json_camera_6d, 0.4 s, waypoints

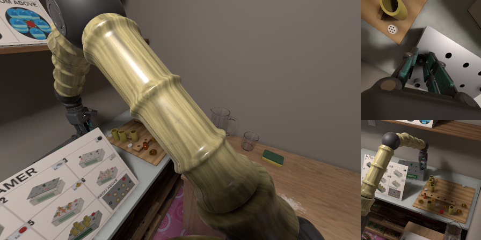R -493 75 701, -1 83 55, -12 55 -83, 24. Base. Camera 570, 0 -83 -56
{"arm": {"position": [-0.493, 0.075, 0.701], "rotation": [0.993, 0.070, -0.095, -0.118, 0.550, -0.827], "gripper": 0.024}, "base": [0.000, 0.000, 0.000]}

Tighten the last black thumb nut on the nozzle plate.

{"arm": {"position": [-0.493, 0.072, 0.701], "rotation": [0.994, 0.064, -0.088, -0.109, 0.552, -0.826], "gripper": 0.035}, "base": [0.000, 0.000, -0.001]}
